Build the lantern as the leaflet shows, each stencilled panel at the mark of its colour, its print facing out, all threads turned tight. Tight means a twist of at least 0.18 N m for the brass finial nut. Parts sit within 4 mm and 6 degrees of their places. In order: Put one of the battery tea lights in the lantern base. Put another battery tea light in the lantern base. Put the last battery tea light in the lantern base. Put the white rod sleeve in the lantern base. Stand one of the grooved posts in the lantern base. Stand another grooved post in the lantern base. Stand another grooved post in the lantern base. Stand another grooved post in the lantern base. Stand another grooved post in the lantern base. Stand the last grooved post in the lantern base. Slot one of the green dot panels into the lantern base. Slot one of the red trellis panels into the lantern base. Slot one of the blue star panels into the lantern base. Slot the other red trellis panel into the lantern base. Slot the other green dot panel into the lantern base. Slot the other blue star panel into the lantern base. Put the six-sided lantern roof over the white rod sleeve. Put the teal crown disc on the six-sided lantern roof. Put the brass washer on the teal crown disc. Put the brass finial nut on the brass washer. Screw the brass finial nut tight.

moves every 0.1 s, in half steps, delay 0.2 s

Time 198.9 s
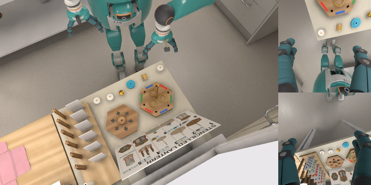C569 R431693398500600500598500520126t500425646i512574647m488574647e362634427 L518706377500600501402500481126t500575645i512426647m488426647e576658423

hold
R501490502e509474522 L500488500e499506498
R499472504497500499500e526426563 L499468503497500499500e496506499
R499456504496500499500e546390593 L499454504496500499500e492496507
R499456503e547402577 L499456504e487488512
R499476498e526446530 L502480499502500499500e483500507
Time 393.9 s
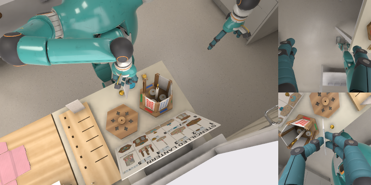C569 R485685332496600501401496515000t500492645i512507647m488508646e416623329 L590697383500600501411500454126t500575645i512426647m488426647e579654455

R538502513500490500500
R520508504500494500500
R506510500
hold
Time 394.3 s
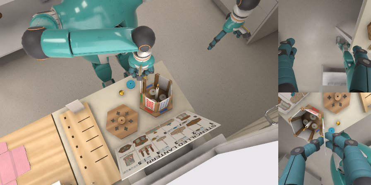C569 R497683336494600500400494504000t500492645i512507647m488508646e426624332 L590697383499600501411500454126t500575645i512426647m488426647e579654455

R500500500
hold
hold
hold
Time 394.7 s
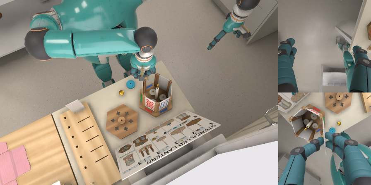C569 R497684336494600500400494503000t500492645i512507647m488508646e426624331 L589697383499600500411500454126t500575645i512426647m488426647e579654455

R500502500499500498500
R504504501497500497500
R506508500497500497500
R503510501
R500512500
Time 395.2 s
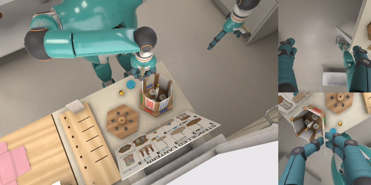C569 R498685336496600499400496503000t500492645i512507647m488508646e426624331 L590697383499600500411500454126t500575645i512426647m488426647e579654455

R500512500
R500510500
R500506500
R500506500
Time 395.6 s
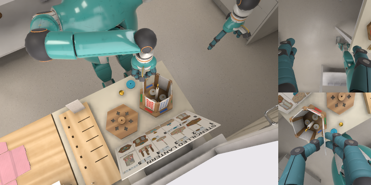C569 R498687336496600499400496503000t500492645i512507647m488508646e426625331 L590697383499600500411500454126t500575645i512426647m488426647e579654455

hold
R500506500
R500508500
R500508500
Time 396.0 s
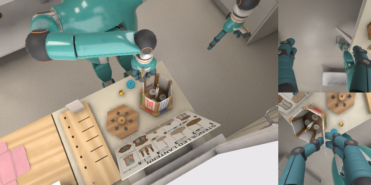C569 R498688336496600499400496503000t500492645i512507647m488508646e426625331 L590697383499600500411500454126t500575645i512426647m488426647e579654455

R500504500
hold
hold
R500514500
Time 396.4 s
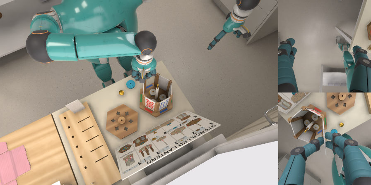C569 R498690336496600499400496503000t500492645i512507647m488508646e426625330 L590697383499600500411500454126t500575645i512426647m488426647e579654455

R500530500
R500548500
R500562500
R500570500e509522489
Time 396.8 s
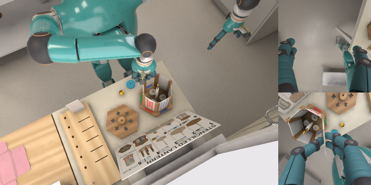C569 R498696336496600499400496503000t500492645i512507647m488508646e426628329 L590697383499600500411500454126t500575645i512426647m488426647e579654455

R500570500e512522490
R501570502e513526490
R500568500e513528488
R500556500e510522491
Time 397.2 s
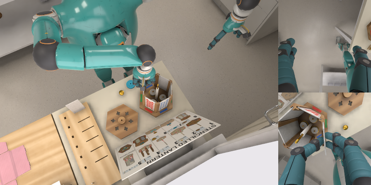C569 R498712336496600499400496503000t500492645i512507647m488508646e429633326 L590697383499600500411500454126t500575645i512426647m488426647e579654455

R500546500
R502528499
R500516500
R500508500
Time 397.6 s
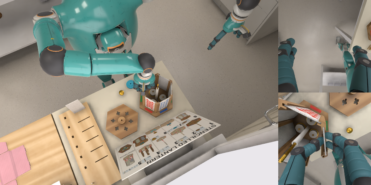C569 R499722336496600499400496503000t500492645i512507647m488508646e431638325 L590697383499600500411500454126t500575645i512426647m488426647e579654455

hold
R500500500
hold
Rt500506497i500495498m500496499
Rt500502499i500498499m500499499
Rt500499500i500501500m500501500
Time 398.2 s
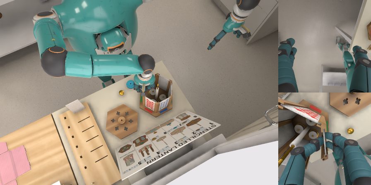C569 R499723336496600499400497503000t500491645i512508647m488509646e432638324 L590697383499600500411500454126t500575645i512426647m488426647e579654455

Rt500498500i500502500m500502500
Rt500497500i500503500m500503500
Rt500496500i500504500m500504500
Rt500489500i500511500m500510500
Rt500491500
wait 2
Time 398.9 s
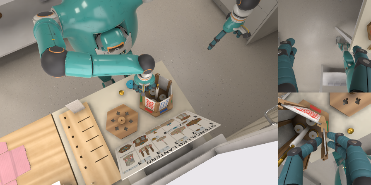C569 R499723336496600499400497503019t500481646i512517647m488517646e431638324 L590697383499600500411500454126t500575645i512426647m488426647e579654455

Rt500499500
hold
R500496500
R500484500
R497468499500502500500
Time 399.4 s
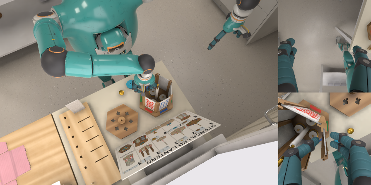C569 R499722336496600499400496503024t500479646i512520647m488520646e431638324 L590697383499600500411500454126t500575645i512426647m488426647e579654455

R485450498500506500500
R467440494500512500500
R433450487501522497500
R402466480501530497500e396464490
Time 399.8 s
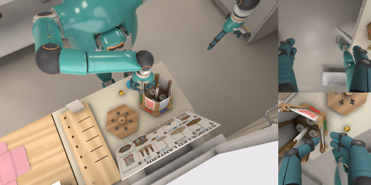C569 R495712336497600499400497508024t500479646i512520647m488520646e426633325 L590697383499600500411500454126t500575645i512426647m488426647e579654455

R385482479499536498500e383468495
R383490480499540498500e382480499
R385498479499542498500e377490503
R384498478499544498500e376496512
